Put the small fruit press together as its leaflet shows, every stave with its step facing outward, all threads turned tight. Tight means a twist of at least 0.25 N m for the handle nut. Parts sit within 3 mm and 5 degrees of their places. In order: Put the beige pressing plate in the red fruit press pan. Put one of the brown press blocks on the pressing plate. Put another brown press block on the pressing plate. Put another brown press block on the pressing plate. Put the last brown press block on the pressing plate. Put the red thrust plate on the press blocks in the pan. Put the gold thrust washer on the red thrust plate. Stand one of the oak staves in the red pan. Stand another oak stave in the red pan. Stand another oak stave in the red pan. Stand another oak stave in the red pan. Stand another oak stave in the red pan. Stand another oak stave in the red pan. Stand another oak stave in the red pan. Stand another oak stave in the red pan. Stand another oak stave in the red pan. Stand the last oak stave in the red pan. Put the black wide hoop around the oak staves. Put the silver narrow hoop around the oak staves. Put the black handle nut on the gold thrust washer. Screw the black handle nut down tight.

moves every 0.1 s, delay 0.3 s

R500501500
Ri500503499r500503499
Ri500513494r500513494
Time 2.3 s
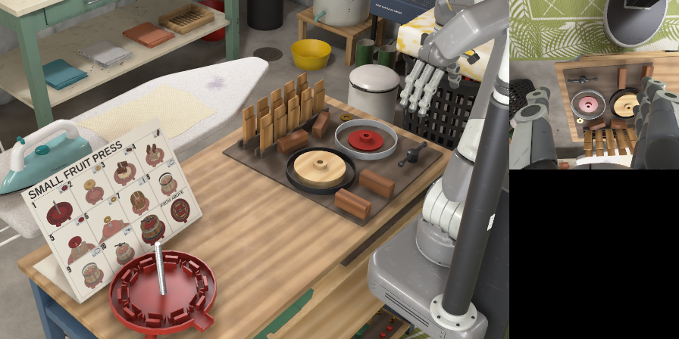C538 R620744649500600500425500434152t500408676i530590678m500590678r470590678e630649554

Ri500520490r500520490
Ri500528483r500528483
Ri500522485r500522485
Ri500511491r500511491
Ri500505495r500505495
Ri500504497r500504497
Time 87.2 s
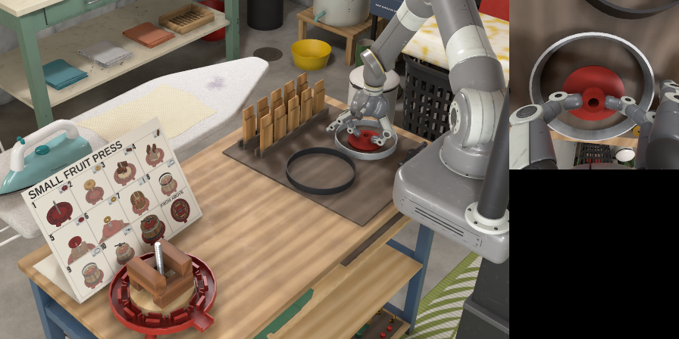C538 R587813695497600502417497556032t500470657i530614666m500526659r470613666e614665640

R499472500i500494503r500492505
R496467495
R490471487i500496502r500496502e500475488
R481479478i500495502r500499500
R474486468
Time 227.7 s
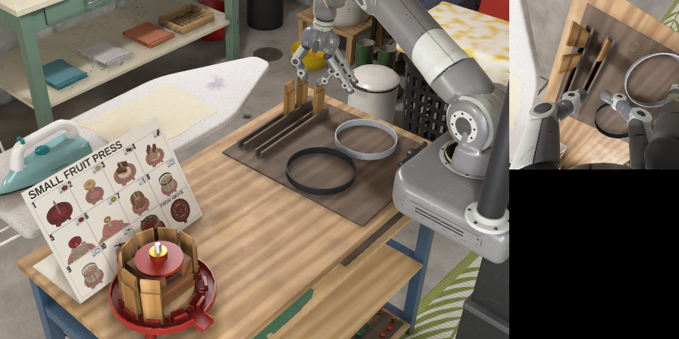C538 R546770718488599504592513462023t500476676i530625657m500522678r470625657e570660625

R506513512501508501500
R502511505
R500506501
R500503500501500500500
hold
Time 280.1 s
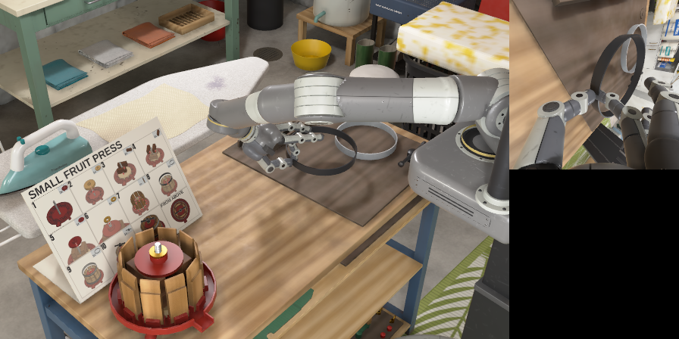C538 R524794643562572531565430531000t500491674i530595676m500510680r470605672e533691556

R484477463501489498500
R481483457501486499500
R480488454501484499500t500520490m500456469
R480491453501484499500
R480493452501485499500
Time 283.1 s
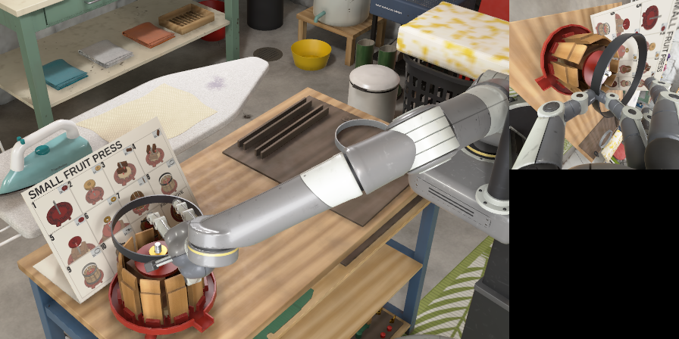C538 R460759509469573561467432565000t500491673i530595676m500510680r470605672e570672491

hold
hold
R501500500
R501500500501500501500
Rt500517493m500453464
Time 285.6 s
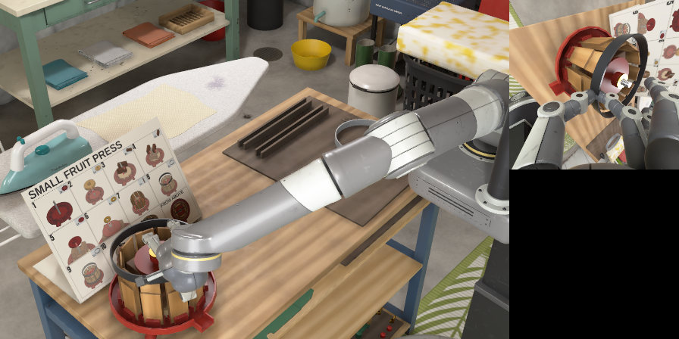C538 R458769508477581554462441571000t500490674i530595676m500510680r470605672e562678496

hold
R500502501500500500500
R500502500499499499500
hold
R501500501500500500500
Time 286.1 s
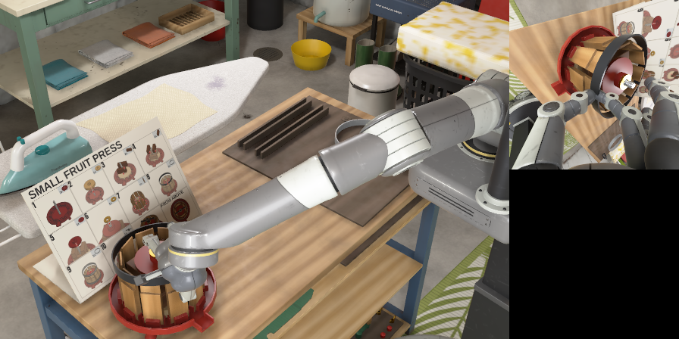C538 R458771508479583552462444574000t500490674i530595676m500510680r470605672e561678498

R501500501500501500500
R500500501499500500500
R500500501499500500500t500516494m500451460
hold
R500499500500500500500
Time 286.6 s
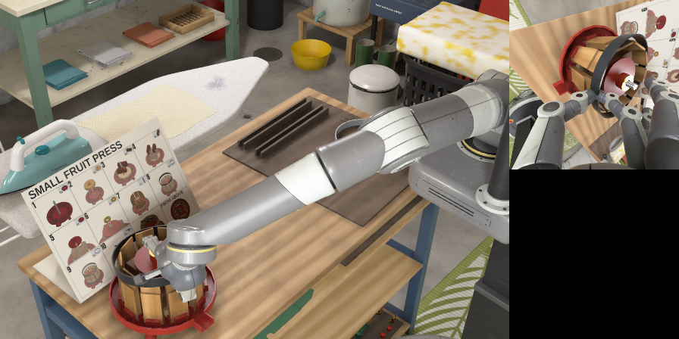C538 R458771508480584550461447575000t500490674i530595676m500510680r470605672e560677499

hold
R500500500499500500500
R501500500499500499500
hold
R501501500500500500500
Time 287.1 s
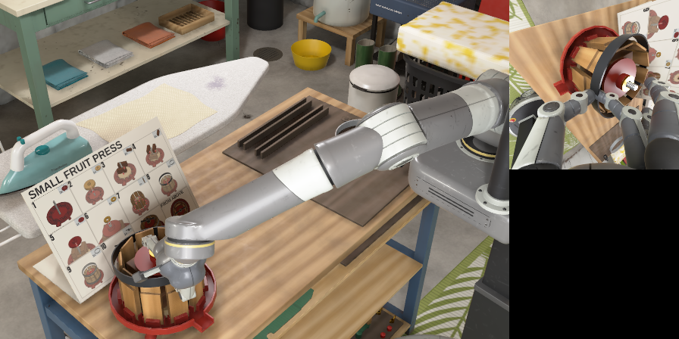C538 R457771508481586548460449576000t500490674i530595676m500510680r470605672e559676500

R502501498
hold
hold
hold
R501501499
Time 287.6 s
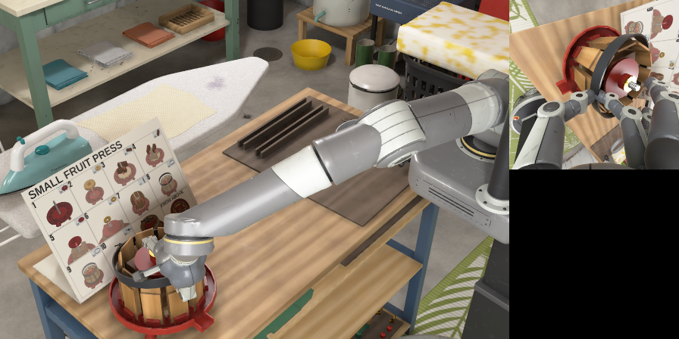C538 R458771508482587546459451577000t500490674i530595676m500510680r470605672e559676501

R502501498
R502501497
R502501497
hold
hold
hold
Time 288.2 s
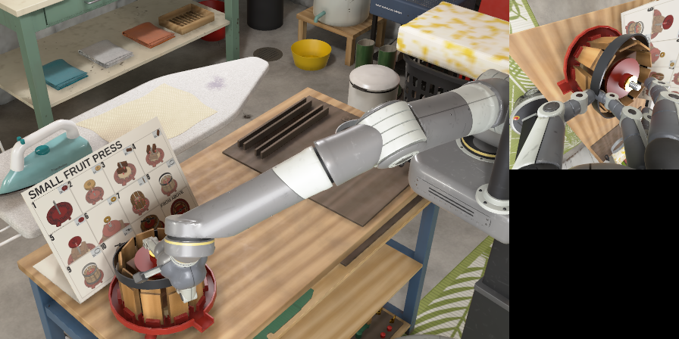C538 R458771507482587546459451577000t500490674i530595676m500510680r470605672e559676501

R502502499500500500500t500511497i500499501m500456467r500499500
Rt500490506i500498501m500485491r500496502
Rt500458512i500497502m500525506r500493504
R501502499500500500500t500431506i500497502m500568503r500490505
Rt500434498i500497502m500567503r500489504
Rt500455492m500545496
Rt500474492i500499500m500523494
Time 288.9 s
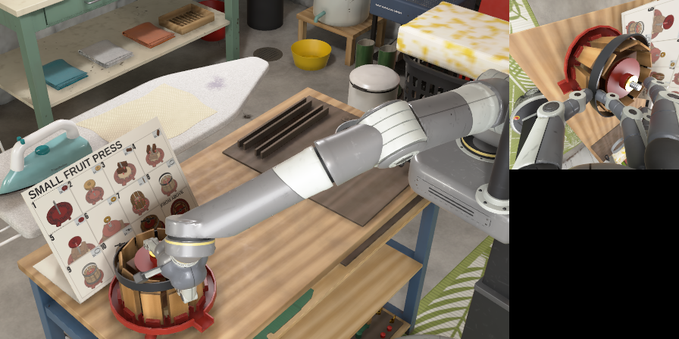C538 R458772507482587546459451577009t500479681i530593677m500511679r470601674e559676501

Rt500486495m500517495
Rt500491496m500512496
Rt500494497
Rt500498499
Ri500502499r500502499
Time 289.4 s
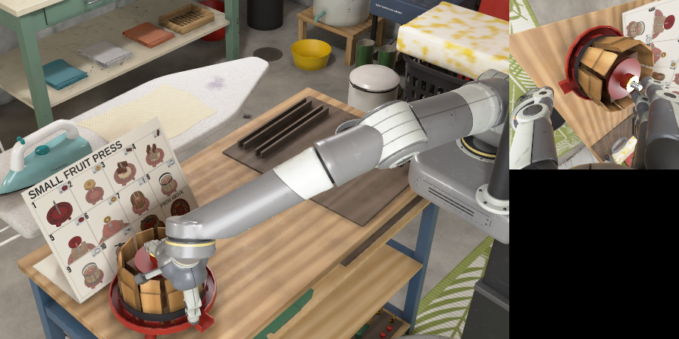C538 R459772507482587546459451577149t500411678i530590678m500584681r470590678e559676500

Ri500511495r500511495
Ri500517491r500521489
Ri500527484r500523487
Ri500520487r500523485
Ri500515489r500516488
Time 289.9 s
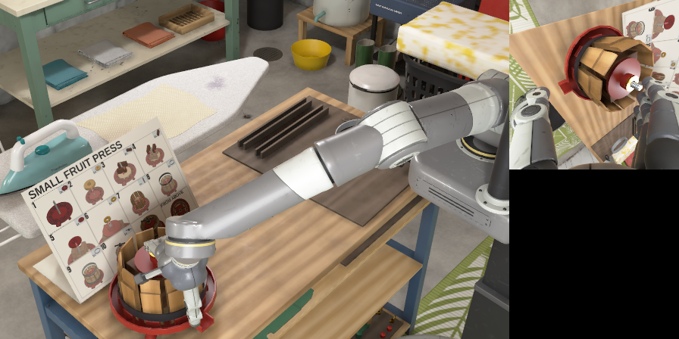C538 R459772507482587546459451577152t500407676i530592677m500590678r470591677e559676500

Ri500508493
hold
hold
R500496500t500508500m500492500
R501490500t500512500m500488500
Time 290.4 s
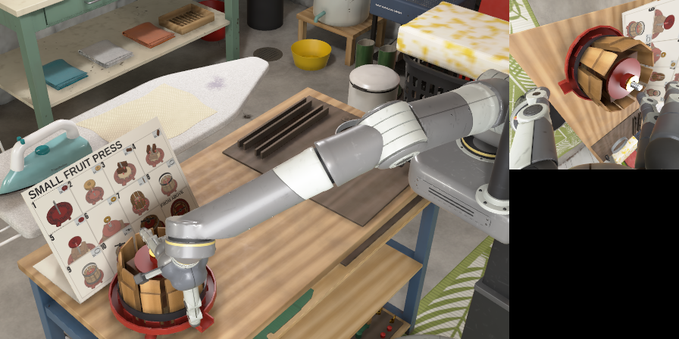C538 R459772507482587546459451577152t500407676i530622659m500590678r470623658e559676500

R502485502m500489499
R504484506500502500500t500509499m500490499
R508491514499504500500t500507499m500489499
R513500523498506499500t500507499m500488500
R519505533497508499500t500507499m500488500
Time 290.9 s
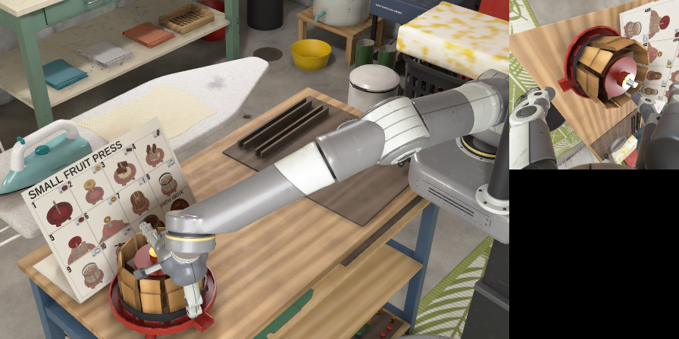C538 R459769507482587546459451577140t500417677i530624657m500580679r470625657e560673501

R524508541497510499500t500507500m500487501
R527509547497512499500t500508500m500488500
R529509551496513499500t500508500m500488500
R530509552495513499500t500509500m500488500
R530509552496513499500t500509500m500488500
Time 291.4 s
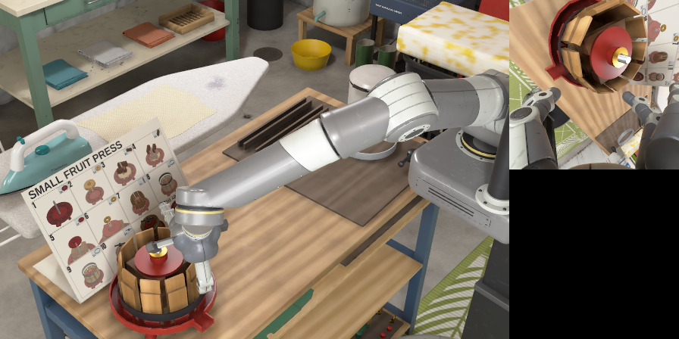C538 R468767521489589544469455584109t500428676i530624657m500561678r470625657e563662503

R530509552496513499500t500510500m500488500e498485516
R529510552496514499500t500510500m500488500e497486518
R529509552496514500500t500510500m500488500
R529509553496513500500t500510500m500488500
R530509553496513500500t500511500m500488500
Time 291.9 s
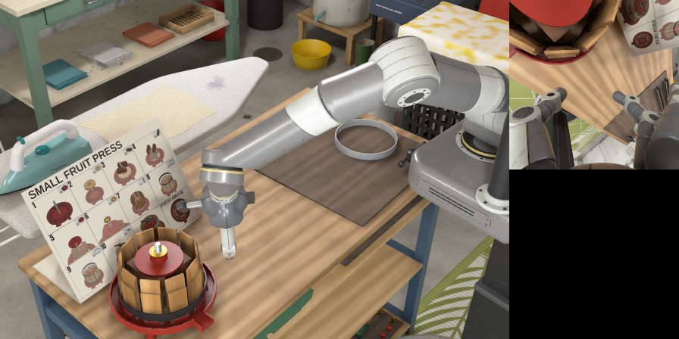C538 R485772549500593538491462592080t500440676i530624657m500543678r470625657e563650512

R530509552496513501500t500512500m500495500
R530510552496513501500t500512500m500494500
R530510552496513501500t500512500m500496500
R530510552496513501500t500512500
R530509551497513501500t500513500
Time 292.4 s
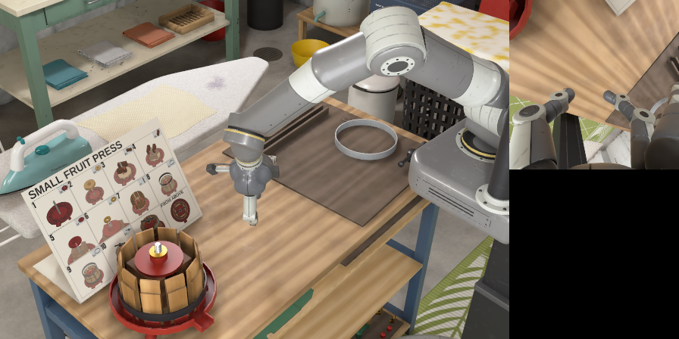C538 R502777578508595529516470594048t500455676i530624657m500526678r470625657e560642527

R530509552497513502500t500503499m500495499
R530509552496513502500t500510497i500496504m500483494r500496504
R531509552496513502500t500503500i500501500m500499500r500500499
R531510552497513503500t500510498i500497503m500491497r500497502
R530509552497513503500t500502501i500501499m500509503r500502498
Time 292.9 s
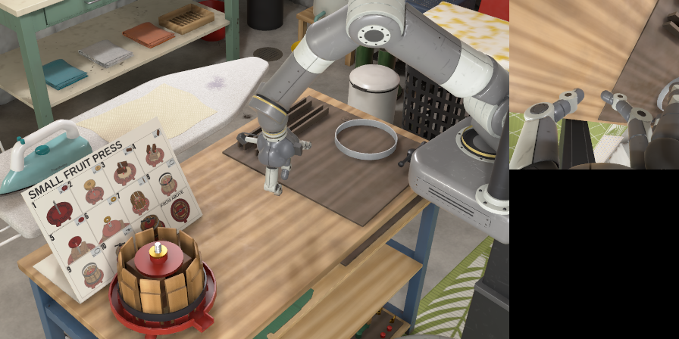C538 R519782606511597519540478589028t500471676i530624657m500522678r470625657e555639548

R530509552497513503500
R530510552497513503500
R530510552497513503500i500503498m500504501
R531509551498513504500
R531509551498513504500
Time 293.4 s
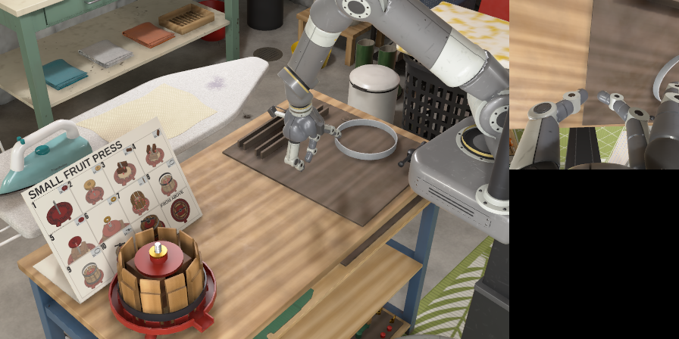C538 R536787635510599510562486577018t500477675i530623659m500518677r470624657e555639576

R531509552498513504500i500501499
R530510552498513504500
R528509547498512504500
R525509542499510503500
R519511532500508502500
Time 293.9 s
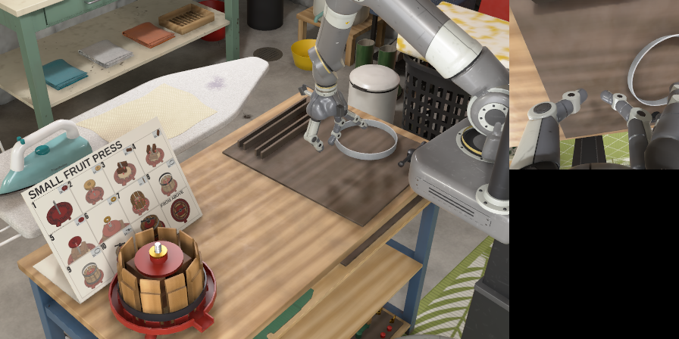C538 R551791660506600504578493562022t500476676i530625657m500522678r470625657e561644604

R513514521500505502500
R507514511500503501500
R503511505
R500507500
hold
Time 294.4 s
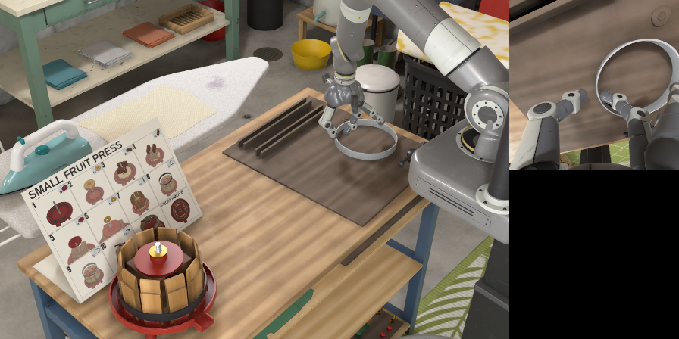C538 R565798683500600499589500545022t500476676i530625657m500522678r470625657e568652622

hold
R500501500
hold
hold
hold
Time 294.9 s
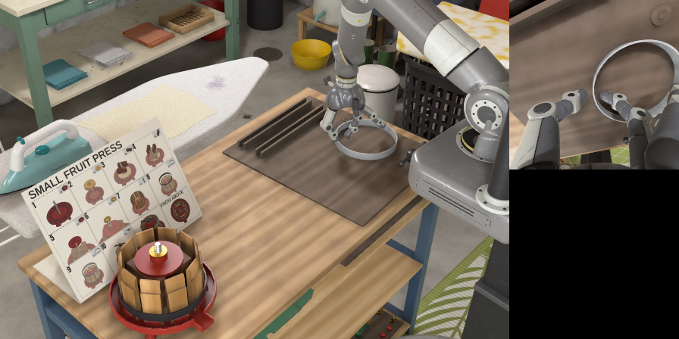C538 R566801685500600500590500544022t500476676i530625657m500522678r470625657e568654624

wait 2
R500506500
R500511500
R499517500
R499520500t500504500m500495500
R500518501
R501513500t500504500m500494500
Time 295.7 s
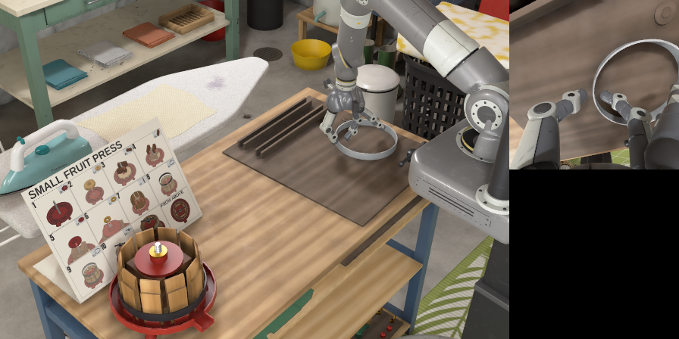C538 R566804685500600500590500544022t500476676i530625657m500522678r470625657e568656624

R500507500t500504500m500494500
Rt500504500m500495500
Rt500504500m500495500
Rt500504500m500494500
Rt500504500m500495500
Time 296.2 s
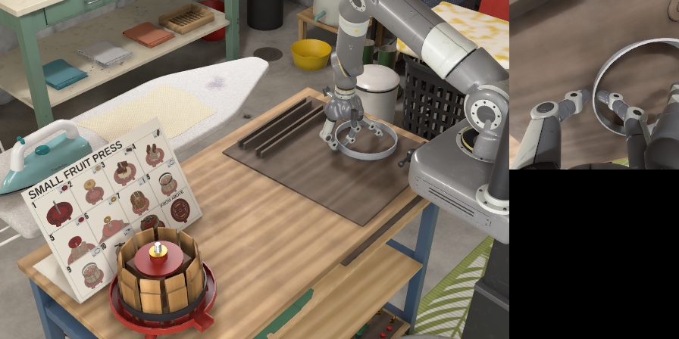C538 R566810685500600500590500544012t500480676i530625657m500516678r470625657e568661627

Rt500504500m500495500
Rt500504500m500499499
R500503499t500499500m500499499
Rt500509496i500497503m500484492r500497503
Rt500518491i500493506m500468482r500493506
